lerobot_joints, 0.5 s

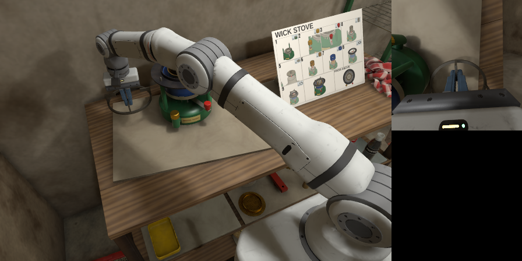R joints -25 66 40 0 74 35, 739 317 113, 1 0 -100, 18 98 1, 4. Torso joints 478. Base. Camera -30 349 697, 65 -24 -72, -39 -92 -5
{"j1.pos": -25.1, "j2.pos": 65.5, "j3.pos": 40.0, "j4.pos": 0.0, "j5.pos": 74.0, "j6.pos": 35.2, "grip.pos": 4, "t1.pos": 477.9, "forward.pos": 0.0, "left.pos": 0.0, "turn_left.pos": 0.0}

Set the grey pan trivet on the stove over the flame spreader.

{"j1.pos": -25.1, "j2.pos": 65.7, "j3.pos": 20.6, "j4.pos": -0.1, "j5.pos": 93.0, "j6.pos": 35.1, "grip.pos": 0, "t1.pos": 477.8, "forward.pos": -0.2, "left.pos": 0.0, "turn_left.pos": 0.0}
